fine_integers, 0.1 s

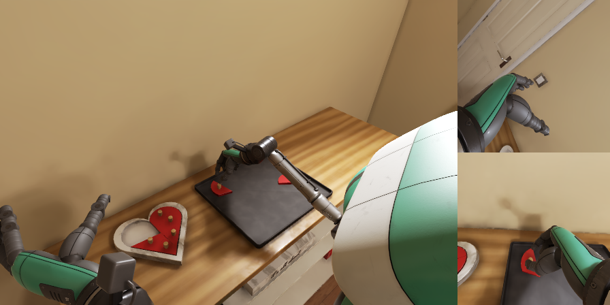R 496 -494 72, 34 29 -89, 65 -76 0, 14, tips 15 27 125, 15 68 125, 7 43 74, -10 40 66, -22 39 59. L 518 43 439, 61 -79 3, -79 -61 -4, 96, tips 15 12 123, 21 -106 124, 4 -106 125, -13 -107 122, -28 -104 102. Base. Camera 211 227 748, 27 -76 -60, -94 -35 3
49650,-49426,7201,-27297,-10006,-6502,1387,1513,2652,12480,1509,6759,12506,665,4319,7364,-1024,4012,6597,-2176,3902,5946,51804,4284,43913,16370,-8503,17242,9600,1506,1196,12310,2112,-10565,12424,399,-10619,12530,-1257,-10690,12154,-2812,-10438,10222,0,0,0

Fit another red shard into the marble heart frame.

49494,-49542,6360,-27343,-9995,-6480,1428,1439,2626,12483,1500,6735,12500,659,4336,7351,-1025,4001,6538,-2151,3894,5944,51826,4325,43911,16367,-8497,17246,9600,1505,1195,12310,2112,-10563,12425,399,-10616,12531,-1257,-10692,12153,-2812,-10436,10223,1,14,1
